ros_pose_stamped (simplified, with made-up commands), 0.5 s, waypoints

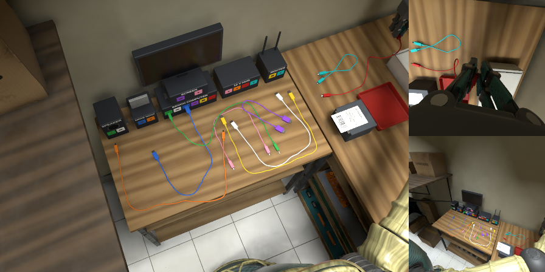R 787 -858 192, -1 1 -100, -20 -98 -1, 11. Camera 206 136 1320, 36 -13 -92, -36 -93 -1
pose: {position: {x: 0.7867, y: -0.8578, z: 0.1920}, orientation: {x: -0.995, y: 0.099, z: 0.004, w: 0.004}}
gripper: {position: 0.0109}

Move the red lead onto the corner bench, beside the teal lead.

pose: {position: {x: 0.8008, y: -0.8019, z: 0.1350}, orientation: {x: -0.953, y: -0.304, z: 0.001, w: 0.001}}
gripper: {position: 0.0000}
